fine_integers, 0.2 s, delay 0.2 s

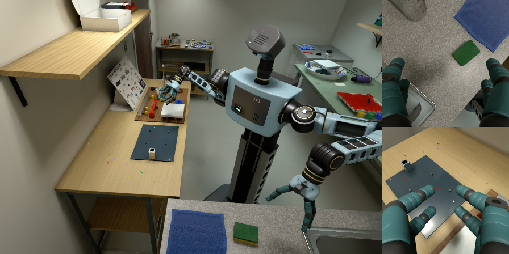R 251 -499 201, 78 5 -62, 4 -100 -4, 29, tips 19 -22 131, 19 23 131, -19 23 131, -19 -22 131. L 401 390 239, 42 -4 -91, -9 -100 0, 112, tips 19 66 131, 19 -66 131, -19 -66 131, -19 66 131. Base. Camera 933 460 886, -55 -57 -60, -74 67 4
25050,-49880,20051,-27807,-278,-13479,2862,1858,-2230,13105,1857,2252,13132,-1857,2251,13132,-1857,-2246,13131,40140,39013,23898,30461,-1366,6763,11170,1858,6609,13105,1857,-6615,13101,-1857,-6615,13101,-1857,6613,13101,0,0,0

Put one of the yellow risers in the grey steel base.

26412,-56870,16352,-29301,4870,-12047,2876,1858,-2203,13115,1857,2216,13142,-1857,2216,13142,-1857,-2213,13142,40143,39000,23902,30466,-1367,6776,11170,1858,6612,13103,1857,-6616,13100,-1857,-6616,13100,-1857,6616,13100,0,0,0
